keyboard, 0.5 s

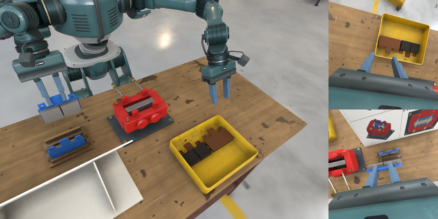R -277 415 395, 18 94 -28, -83 -1 -56, 28. L 229 467 488, 25 90 -36, -83 1 -55, 49. Base. Camera 1480, 5 74 67, 100 -7 0

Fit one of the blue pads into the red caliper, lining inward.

R> d77 r17 w15 i2 j3 x10 L> d8 r27 w74 i3 j2 z11
